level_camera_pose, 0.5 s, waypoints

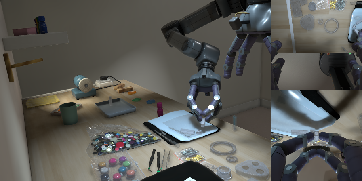R 199 326 808, -26 65 -72, 94 0 -34, 8, tips 22 -13 176, 22 13 176, -22 7 177, -22 -8 177. L 298 166 627, 0 100 0, -40 0 92, 151, tips 22 88 176, 22 -88 176, -22 -88 176, -22 88 176. Camera 390, -3 26 96, 100 10 0
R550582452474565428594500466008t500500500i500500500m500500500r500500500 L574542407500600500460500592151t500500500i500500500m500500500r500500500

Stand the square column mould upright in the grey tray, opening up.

R537567463486580442597500476000t500504498i500494498m500492497r500509496
